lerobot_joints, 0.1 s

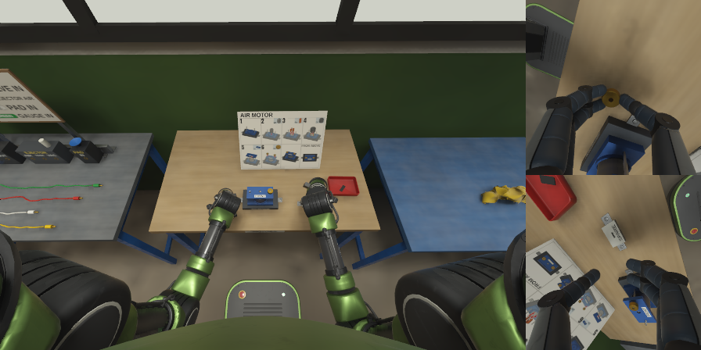R joints -11 -15 118 -30 -54 -134, 488 -189 153, 31 2 -95, -87 42 -27, 36, tips 0 -27 145, 12 26 146, -12 26 146. L joints -17 -7 96 -27 -58 -134, 466 147 33, 0 0 -100, 94 35 0, 16, tips 0 16 144, 12 -18 146, -12 -17 146. Torso joints 816. Base. Head 0 58. Camera 101 0 927, 53 0 -85, 0 -100 0
{"right_j1.pos": -11.5, "right_j2.pos": -15.2, "right_j3.pos": 118.1, "right_j4.pos": -29.9, "right_j5.pos": -53.8, "right_j6.pos": -133.8, "right_grip.pos": 29, "right_thumb_x.pos": 0.0, "right_thumb_y.pos": -27.4, "right_thumb_z.pos": 145.0, "right_index_x.pos": 11.5, "right_index_y.pos": 26.1, "right_index_z.pos": 146.5, "right_middle_x.pos": -11.5, "right_middle_y.pos": 25.9, "right_middle_z.pos": 146.3, "left_j1.pos": -16.9, "left_j2.pos": -7.0, "left_j3.pos": 95.8, "left_j4.pos": -27.2, "left_j5.pos": -58.2, "left_j6.pos": -134.2, "left_grip.pos": 13, "left_thumb_x.pos": 0.0, "left_thumb_y.pos": 15.7, "left_thumb_z.pos": 143.9, "left_index_x.pos": 11.5, "left_index_y.pos": -17.6, "left_index_z.pos": 145.9, "left_middle_x.pos": -11.5, "left_middle_y.pos": -17.1, "left_middle_z.pos": 146.2, "t1.pos": 816.2, "forward.pos": 0.0, "left.pos": 0.0, "turn_left.pos": 0.0, "pan.pos": 0.0, "tilt.pos": 58.1}

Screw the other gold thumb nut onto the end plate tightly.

{"right_j1.pos": -11.5, "right_j2.pos": -15.2, "right_j3.pos": 118.1, "right_j4.pos": -29.9, "right_j5.pos": -53.8, "right_j6.pos": -133.9, "right_grip.pos": 29, "right_thumb_x.pos": 0.0, "right_thumb_y.pos": -27.7, "right_thumb_z.pos": 145.4, "right_index_x.pos": 11.5, "right_index_y.pos": 25.6, "right_index_z.pos": 146.4, "right_middle_x.pos": -11.5, "right_middle_y.pos": 25.5, "right_middle_z.pos": 146.2, "left_j1.pos": -17.5, "left_j2.pos": -6.7, "left_j3.pos": 104.5, "left_j4.pos": -25.8, "left_j5.pos": -66.8, "left_j6.pos": -137.4, "left_grip.pos": 1, "left_thumb_x.pos": 0.0, "left_thumb_y.pos": 3.1, "left_thumb_z.pos": 138.4, "left_index_x.pos": 11.5, "left_index_y.pos": -6.6, "left_index_z.pos": 142.0, "left_middle_x.pos": -11.5, "left_middle_y.pos": -4.4, "left_middle_z.pos": 141.5, "t1.pos": 816.2, "forward.pos": 0.1, "left.pos": -0.2, "turn_left.pos": 0.0, "pan.pos": -0.1, "tilt.pos": 58.1}
